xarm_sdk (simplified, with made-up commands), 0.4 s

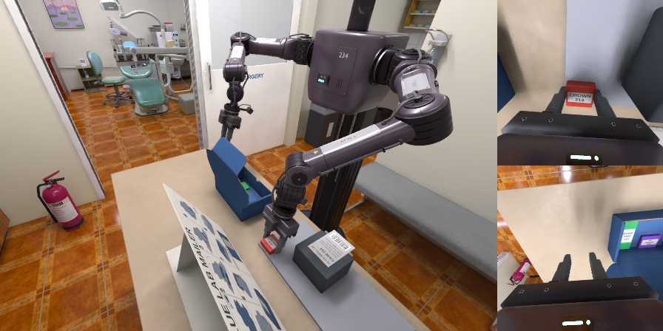R 487 -218 161, 26 0 -96, 0 100 0, 35. L 563 248 23, 20 0 -98, -1 100 0, 52. Base. Camera 880 582 635, -45 -69 -57, -85 53 2
right.set_servo_cartesian([487.1, -218.2, 160.9, 179.9, 15.2, -179.9])
right.set_gripper_position(269)
left.set_servo_cartesian([562.6, 248.1, 22.9, -179.9, 11.6, -179.4])
left.set_gripper_position(399)
base.move(0.0, 0.0, 0.0)

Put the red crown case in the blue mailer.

right.set_servo_cartesian([486.9, -217.9, 161.1, 180.0, 15.2, -179.9])
left.set_servo_cartesian([554.3, 218.5, 96.7, -179.9, 11.7, -179.4])
left.set_gripper_position(374)
base.move(0.0, -0.1, 0.0)
